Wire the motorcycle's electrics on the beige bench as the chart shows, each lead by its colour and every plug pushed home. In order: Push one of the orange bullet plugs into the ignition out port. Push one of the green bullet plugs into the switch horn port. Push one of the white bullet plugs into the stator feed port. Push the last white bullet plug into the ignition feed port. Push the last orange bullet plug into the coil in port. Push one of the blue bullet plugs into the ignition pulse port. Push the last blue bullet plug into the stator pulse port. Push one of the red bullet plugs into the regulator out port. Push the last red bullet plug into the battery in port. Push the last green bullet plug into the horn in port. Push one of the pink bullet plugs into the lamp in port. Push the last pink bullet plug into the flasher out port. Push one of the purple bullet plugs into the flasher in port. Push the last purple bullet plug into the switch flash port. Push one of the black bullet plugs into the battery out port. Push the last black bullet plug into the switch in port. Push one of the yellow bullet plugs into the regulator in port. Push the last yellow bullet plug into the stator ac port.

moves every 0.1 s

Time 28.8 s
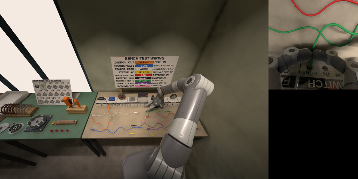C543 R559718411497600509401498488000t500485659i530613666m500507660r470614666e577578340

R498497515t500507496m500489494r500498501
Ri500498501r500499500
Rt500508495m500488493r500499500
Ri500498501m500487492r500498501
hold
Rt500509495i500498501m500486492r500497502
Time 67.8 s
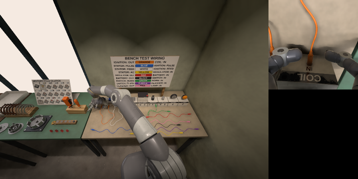C543 R405715408498600505401498490042t500467658i530622659m500532660r470625657e477608348

R501489484500495500500
R500482470500492500500i500502498e513468500
R500478457499487500500e515460497
R501482453498480500500
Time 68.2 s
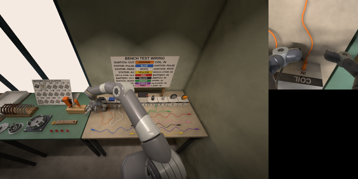C543 R405709396497600505403498477041t500467658i530625657m500531660r470625657e482594347

R501489454498474499500
R500495456498469499500
R499498456498467499500
R499500456498467499500
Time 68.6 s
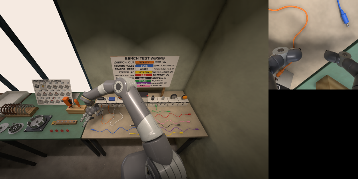C543 R405706373497600501427498431041t500467658i530625657m500531660r470625657e486584345

R498503456497467499500
R498508458498469499500
R497514461498472499500e495506500
R497521469499480499500e492513502
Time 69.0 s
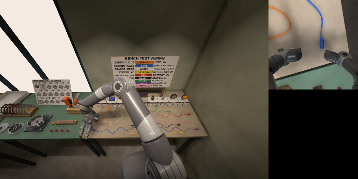C543 R404710355498600497465497406041t500467658i530625657m500531660r470625657e485583344

R498526479499489499500e491515502
R499521489499494500500e493512501
R500514494499496500500
hold
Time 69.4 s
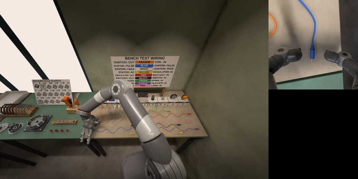C543 R403718350500600496475496403041t500467658i530625657m500531660r470625657e481588345

R500501499
hold
hold
R501507501t500505500m500496501
R501513501t500506500
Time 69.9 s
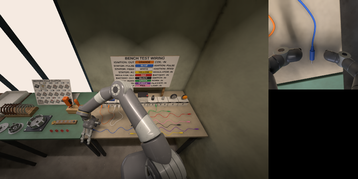C543 R404721350499600496474496403038t500468658i530625657m500529660r470625657e481589345

R501514500m500495500
R501512500t500504500m500495500
R500508500m500495500
R500504500t500503500m500495500
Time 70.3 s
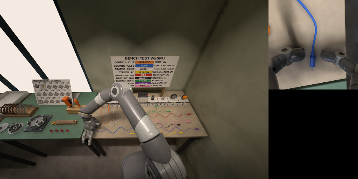C543 R404725350499600496474496403027t500473658i530625657m500523660r470625657e480593345

R500502500t500503500m500495500
Rt500503500m500495500
Rt500504500m500495500
Rt500504500m500495500
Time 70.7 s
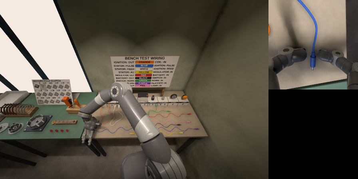C543 R404725350499600496474496403018t500476658i530625657m500518660r470625657e480593345

Rt500504500m500495500
Rt500504500m500495500
Rt500504500m500495500
Rt500504500m500495500
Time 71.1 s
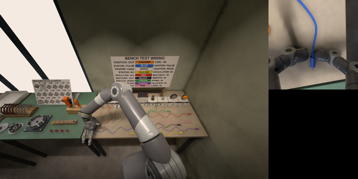C543 R404725350499600496474496403010t500480658i530625657m500513660r470625657e480593345

Rt500504500m500495500
Rt500504500m500495500
Rt500505500
Rt500500499m500499500
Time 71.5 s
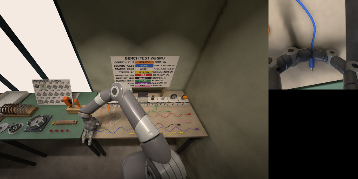C543 R404725350499600496474496403001t500484658i530625657m500508661r470625657e480593345

Rt500502498i500497502m500495496r500497502
R500500500i500495504r500496504
R500498500t500503499i500495505m500494497r500495505
R500494500i500496504r500495504
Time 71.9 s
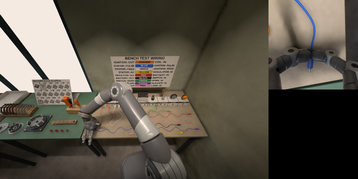C543 R404725350499600496474496403000t500484657i530621660m500506659r470621660e480593345

R500489500t500503499i500496503r500498502
R501485502500501500500t500504498i500498502m500495497
R505477508500504500500t500505498m500494497r500503498
R508472513500506500500i500497502m500493497
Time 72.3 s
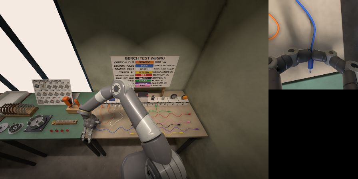C543 R405718352499600497472496404000t500485657i530619662m500506660r470619662e483588345

R507481510500505500500t500505498i500499500m500492496r500499500
Rt500506497m500491495
Rt500507496i500504497m500490494r500497502
Rm500489494r500494504
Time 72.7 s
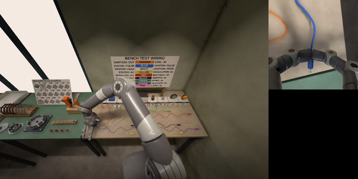C543 R406713354499600496467496406000t500485658i530613667m500506660r470616663e485584345

hold
Rt500508496i500506496m500488493r500508494
Ri500505495r500512491
Ri500505495r500512490
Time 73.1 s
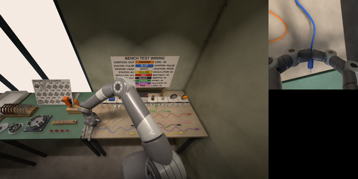C543 R406713354499600497467496406000t500485658i530618662m500506660r470623659e485584345

Ri500509492
Ri500507494r500503497
Rr500505496
hold
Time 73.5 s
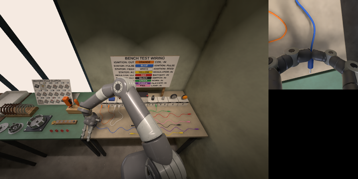C543 R406713354499600497468496405000t500485658i530626656m500506660r470626656e485584345

hold
hold
hold
R503494505500502500500
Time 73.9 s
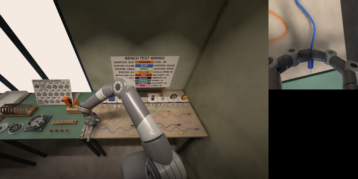C543 R406713354499600497468496405000t500485658i530626656m500506660r470628654e485584345

R507489511500505499500
R514486521500511499500
R521487530500517499500
R525491535500523499500e521495508
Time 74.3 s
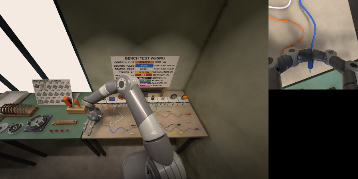C543 R413707365500600497448497415000t500485658i530626656m500506660r470628653e490581346

R526496534499528499500
R525500533499530499500
R524503533499530499500
R524507533499529499500
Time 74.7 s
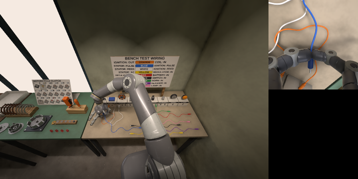C543 R425708380499600496415497447000t500485658i530626656m500506660r470628653e497581349

R525511533499529499500
R522513532500528499500
R519514532500525499500
R513515531500518499500
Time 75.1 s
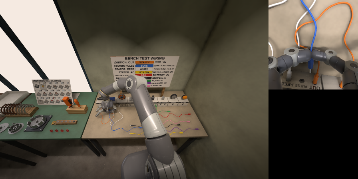C543 R434714395499600495401498486000t500485658i530626656m500506660r470628653e500586353

R507514528500510500500
R502510519500505500500
R501505512500503500500
R500502506
